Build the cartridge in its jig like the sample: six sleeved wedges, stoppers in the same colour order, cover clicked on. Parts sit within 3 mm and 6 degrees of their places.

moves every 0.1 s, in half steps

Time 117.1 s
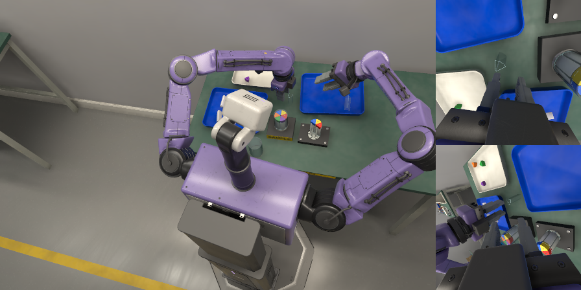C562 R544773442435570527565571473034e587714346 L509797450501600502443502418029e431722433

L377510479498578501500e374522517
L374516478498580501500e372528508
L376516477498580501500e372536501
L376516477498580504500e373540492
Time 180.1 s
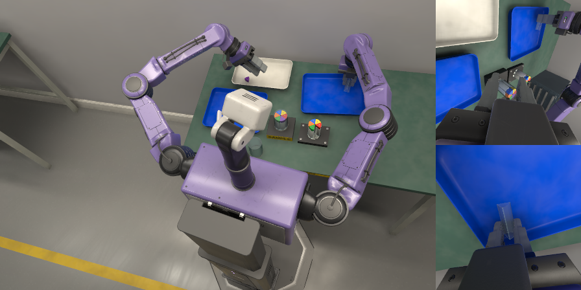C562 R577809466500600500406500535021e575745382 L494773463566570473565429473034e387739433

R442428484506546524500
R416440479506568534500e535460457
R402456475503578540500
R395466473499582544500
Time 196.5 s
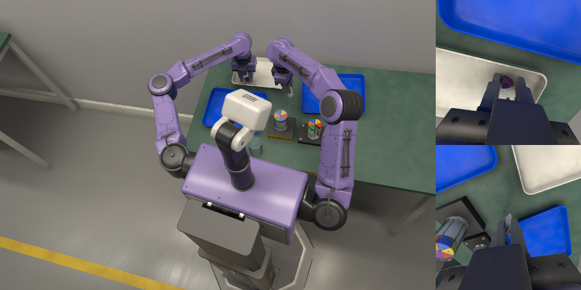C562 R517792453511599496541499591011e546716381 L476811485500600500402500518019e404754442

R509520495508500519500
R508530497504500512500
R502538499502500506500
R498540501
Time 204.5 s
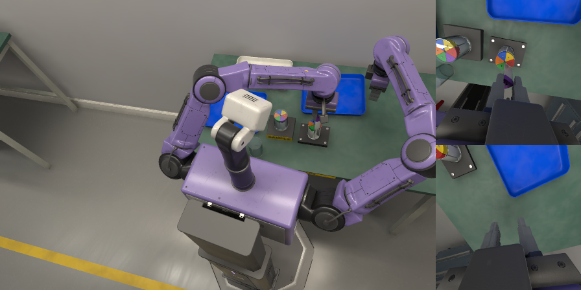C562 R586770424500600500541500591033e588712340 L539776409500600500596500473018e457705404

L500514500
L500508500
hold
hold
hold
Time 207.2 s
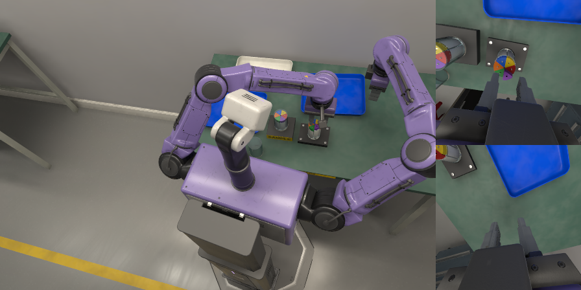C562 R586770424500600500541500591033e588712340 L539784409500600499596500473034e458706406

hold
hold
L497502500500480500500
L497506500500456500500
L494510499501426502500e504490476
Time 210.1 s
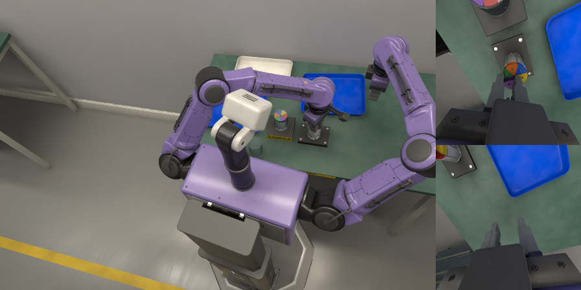C562 R586770424500600500541500591033e588712340 L537790408500600500571500570018e459705402

L500498500508500497500
L498498501508500497500
hold
L498498501503500498500
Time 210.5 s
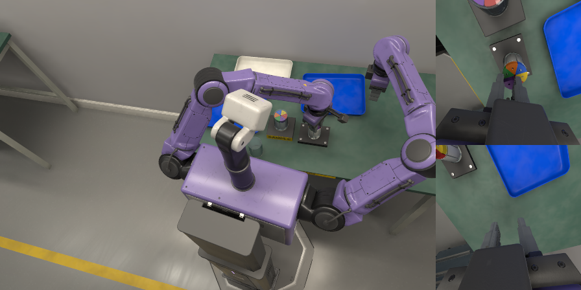C562 R586770424500600500541500591033e588712340 L537790408502600503571496570018e459704400

hold
L500500500
hold
hold
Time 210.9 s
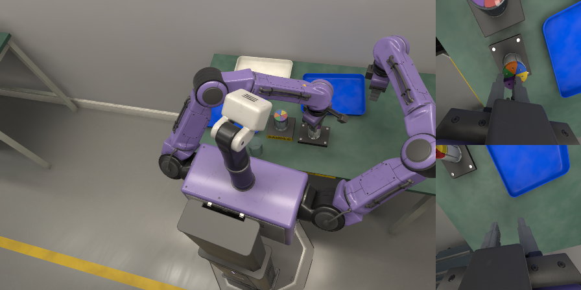C562 R586770424500600500541500591033e588712340 L537790409503600504571495570018e458703400

hold
L500502500
L500504500
L500504500498500501500
L500504500497500502500
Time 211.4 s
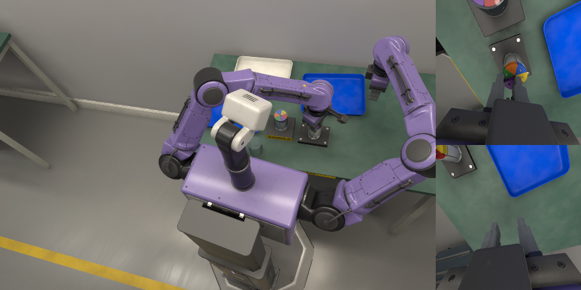C562 R586770424500600500541500591033e588712340 L537791408503600504571495570018e459704400

L500502500494500505500e503512518
L500500500494500505500e503516523
hold
hold
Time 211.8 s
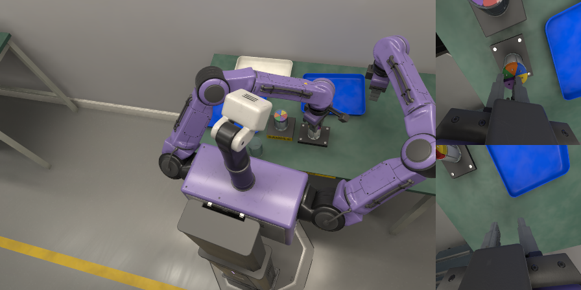C562 R586770424500600500541500591033e588712340 L537791409500600501571499570018e459706403

L500500500
hold
hold
L500500500499500498516
hold
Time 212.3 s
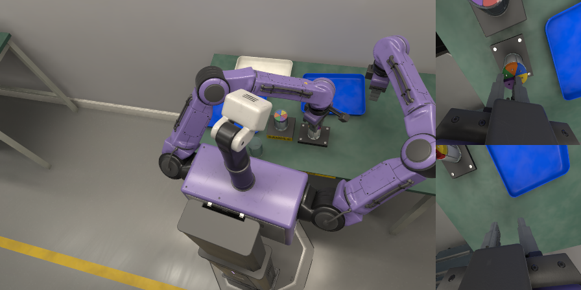C562 R586770424500600500541500591033e588712340 L537791409500600501571500570018e459706404

hold
hold
L500498500
L500486500
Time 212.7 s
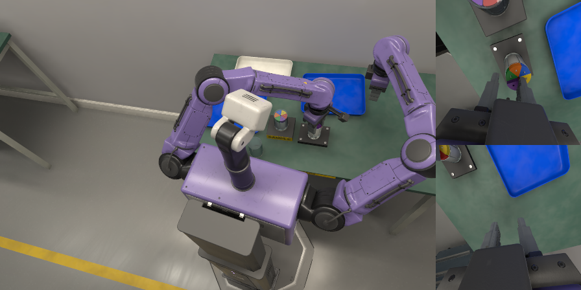C562 R586770424500600500541500591033e588712340 L537791409501600500571499570034e459706404

L500472500
L500460500
L498458501
L498470501
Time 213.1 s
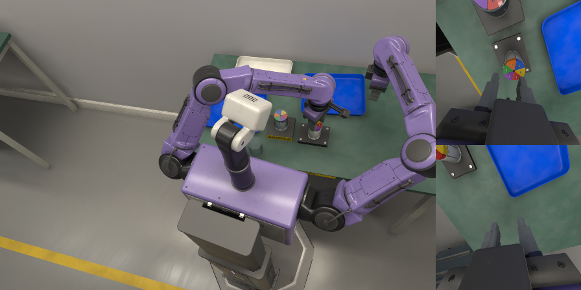C562 R586770424500600500541500591033e588712340 L537784409501600500571499570034e457704403

hold
L500496500
hold
hold
L471490495500502500538
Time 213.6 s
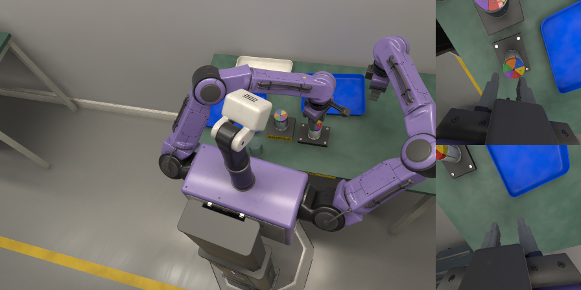C562 R586770424500600500541500591033e588712340 L537783409501600500571499570034e457704402

L434478490
L388470483e397448501
L353472477500502500500e368446499
L331488474500504503500e351454497
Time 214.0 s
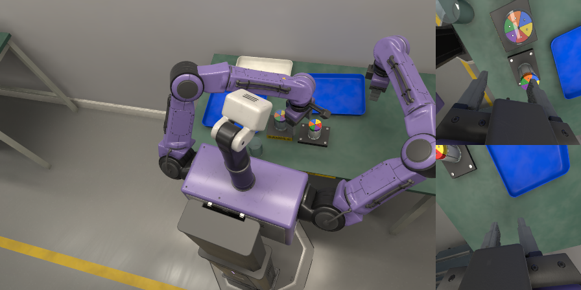C562 R586770424500600500541500591033e588712340 L519779406501600500572499569072e443696402

L324506472e345466493
L325530474e350482492
L335548474500502503500e363496493
L369566478
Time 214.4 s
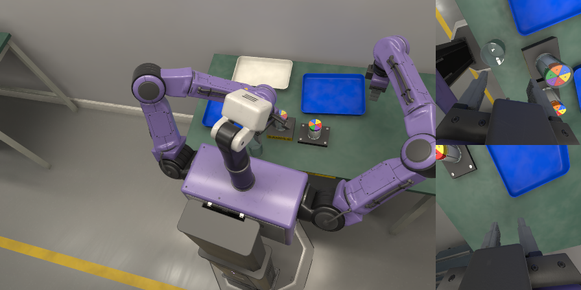C562 R586770424500600500541500591033e588712340 L490784402501600501573499568072e417692401

L411570483498502501500
L454552490
L482528496
hold
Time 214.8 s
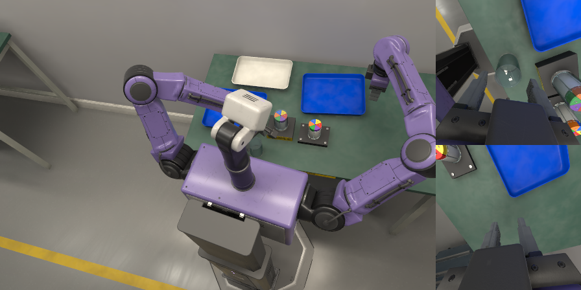C562 R586770424500600500541500591033e588712340 L482792400500600500574500568072e410693401

hold
hold
hold
L498516501
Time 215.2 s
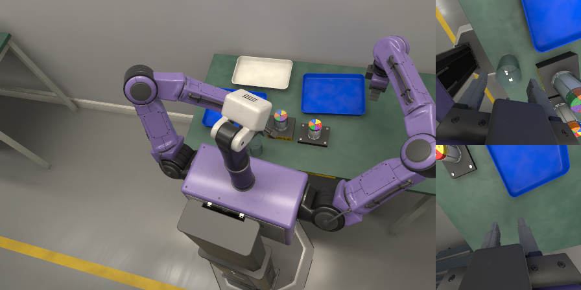C562 R586770424500600500541500591033e588712340 L482792400500600500574500568072e411693401

L498532501
L498546501
L500546500e533504517
L500534500e524504514
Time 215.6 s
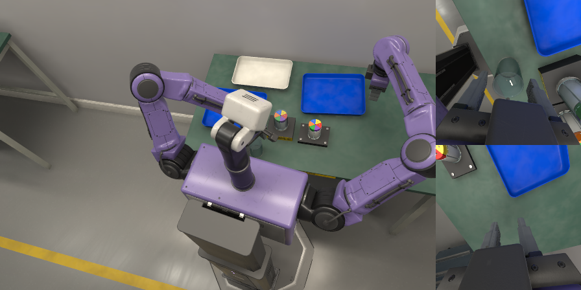C562 R586770424500600500541500591033e588712340 L482800400500600500574500568072e415693403

hold
L499506498500500500500
hold
hold
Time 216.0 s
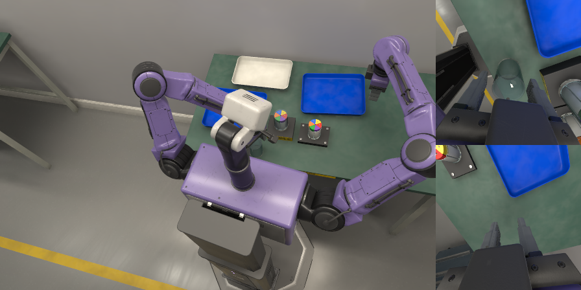C562 R586770424500600500541500591033e588712340 L482801400500600500574500568072e416693404

hold
L498498501500500500474
hold
hold
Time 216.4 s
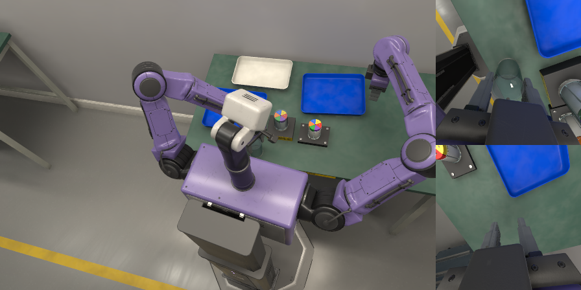C562 R586770424500600500541500591033e588712340 L481801400500600500574500568051e416693404

L500500500
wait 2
L503470500
L506438501500502500500
L525400506500506500500e461498485
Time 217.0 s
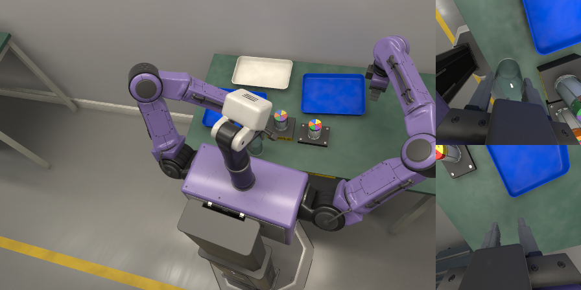C562 R586770424500600500541500591033e588712340 L482795401500600500574500567051e414693403

L546378510500514500500e480498490
L576374517500522500500e518498501
L602384520498528501500e555498508
L622402524498532501500e588504515
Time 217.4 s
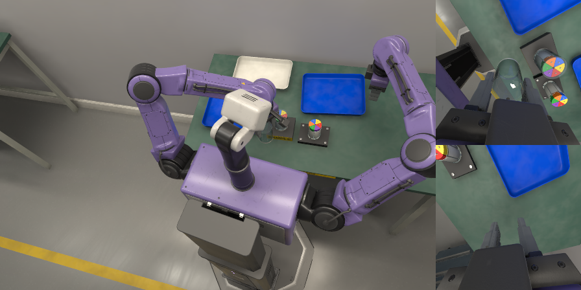C562 R586770424500600500541500591033e588712340 L495774403500600500582500558051e414693402

L635422527500536500500e609512519
L643452528500538500500e624524523
L647484530502540499500e635536527
L645516530502540499500e636550526
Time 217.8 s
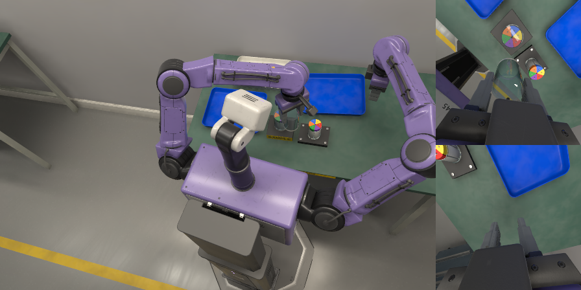C562 R586770424500600500541500591033e588712340 L518766408499600500592501538051e434696405

L638538527500536497500e630560523
L607552521500530497500
L577552514500520497500
L542538508500512497500
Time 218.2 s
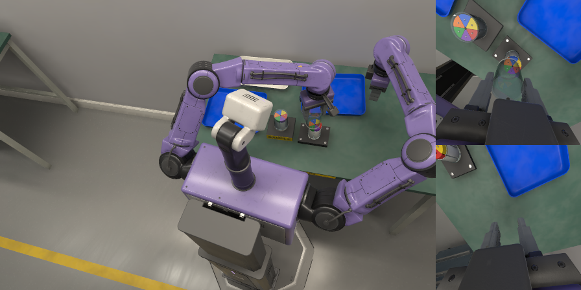C562 R586770424500600500541500591033e588712340 L536774412499600500597501523051e452705409

hold
hold
hold
hold
hold
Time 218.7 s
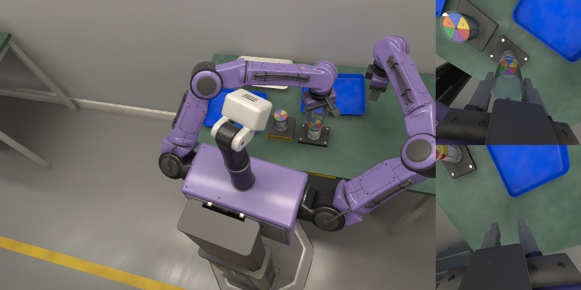C562 R586770424500600500541500591033e588712340 L537775412500600500598500521051e455707409

L500510500
L500518500
L500522500
L500520500
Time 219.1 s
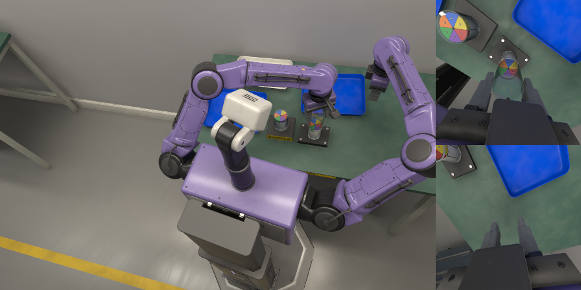C562 R586770424500600500541500591033e588712340 L537778412500600500598500521051e455707409

L499514498
hold
hold
hold
L500520500
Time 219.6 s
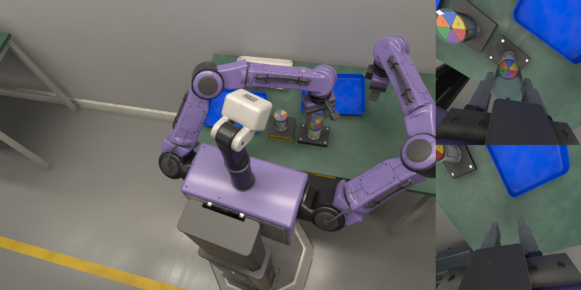C562 R586770424500600500541500591033e588712340 L537780412500600500598500521051e455707410

L500542500e509514511
L500562500e513520513
L500570500e514522515
L501562502500500500500e513520510
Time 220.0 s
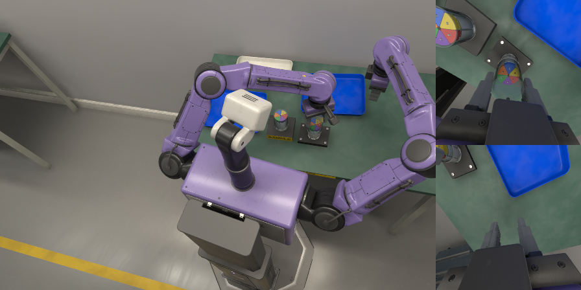C562 R586770424500600500541500591033e588712340 L537788412500600500598500522051e457710411

L500550500e512516509
L497540500
L497532500
L500528500
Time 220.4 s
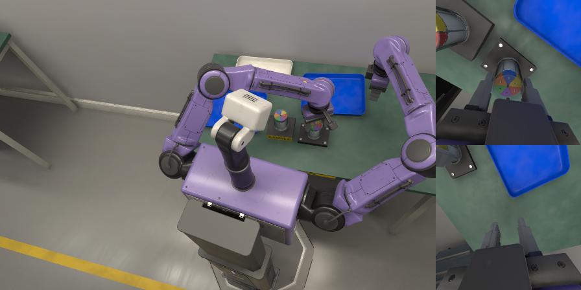C562 R586770424500600500541500591033e588712340 L537796412500600500598500522051e459712412

L500528500
L500528500
L500528500
hold
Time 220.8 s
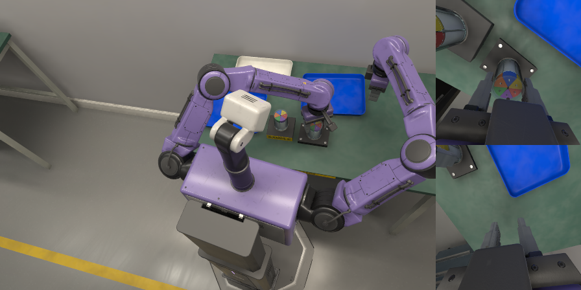C562 R586770424500600500541500591033e588712340 L537797412500600500598500522052e459713412

hold
hold
L500506500
L500494500
L500492500
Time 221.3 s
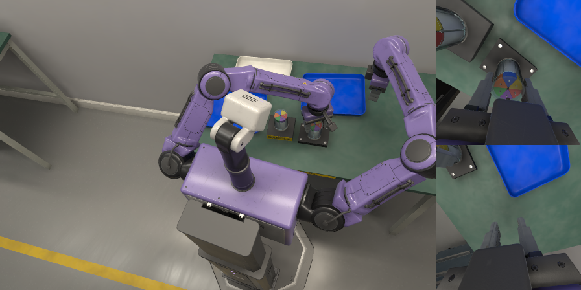C562 R586770424500600500541500591033e588712340 L537797412500600500598500521051e459713412

hold
hold
L497496500
hold
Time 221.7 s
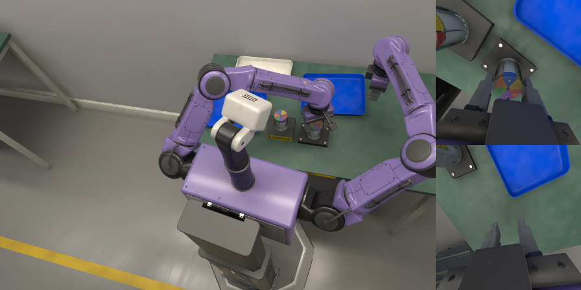C562 R586770424500600500541500591033e588712340 L537796412500600500598500521051e459712412

hold
hold
L500502500
L500504500
L500506500
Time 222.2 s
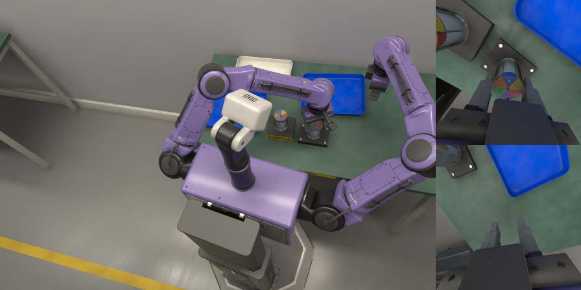C562 R586770424500600500541500591033e588712340 L537796412500600500598500521051e459712412

hold
hold
hold
L499500498500500500521
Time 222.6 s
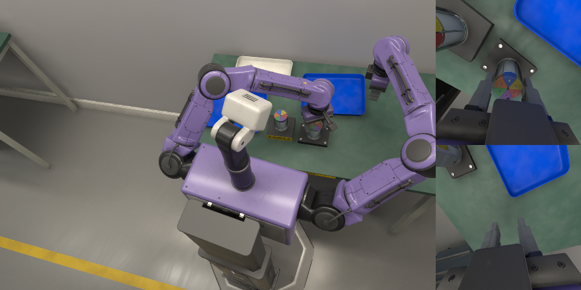C562 R586770424500600500541500591033e588712340 L537797412500600500598500521051e459712412

hold
hold
hold
L500494500
L500468500e493494501
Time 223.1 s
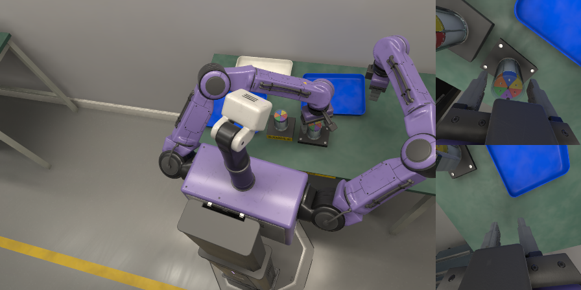C562 R586770424500600500541500591033e588712340 L537796412500600500598500521072e459712412

L498436501e484484495
L489394506e470468490
L476370511e455458487
L441376525e425452498
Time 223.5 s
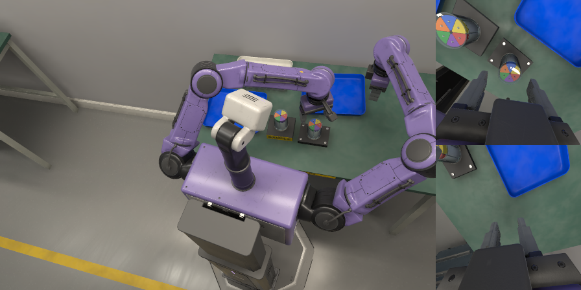C562 R586770424500600500541500591033e588712340 L535779413500600500598500521072e454708411

L407406537e401456509
L393446542e395468518
L403476538e408480518
L436496525
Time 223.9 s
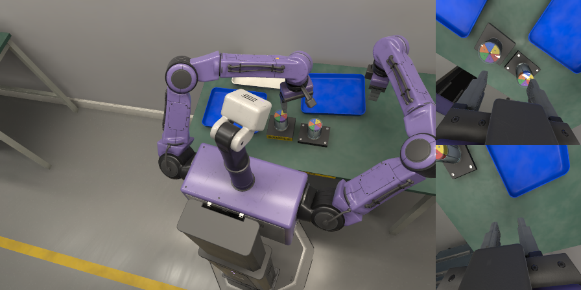C562 R586770424500600500541500591033e588712340 L519769420501600500598499521072e438701413

hold
L490502503
hold
L498500501
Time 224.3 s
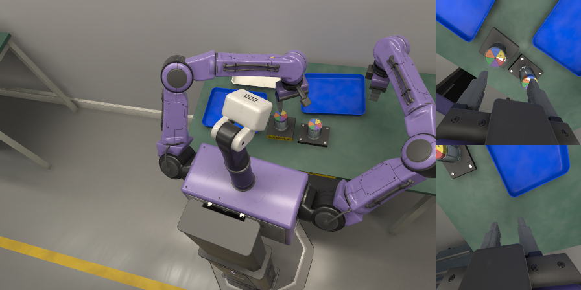C562 R586770424500600500541500591033e588712340 L517770420500600500598500521072e434701414

hold
hold
hold
hold
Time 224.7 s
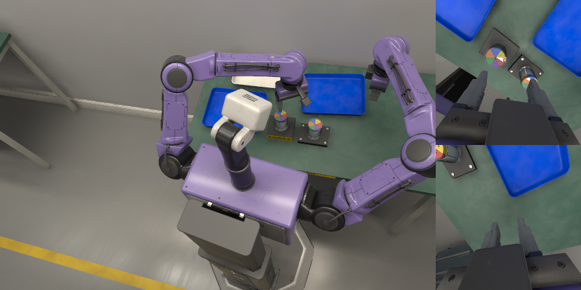C562 R586770424500600500541500591033e588712340 L517770421500600500598500521072e434701414

hold
hold
hold
hold
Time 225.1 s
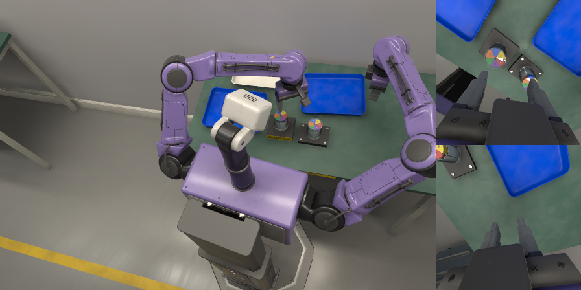C562 R586770424500600500541500591033e588712340 L516770421500600500598500521072e434701414

done
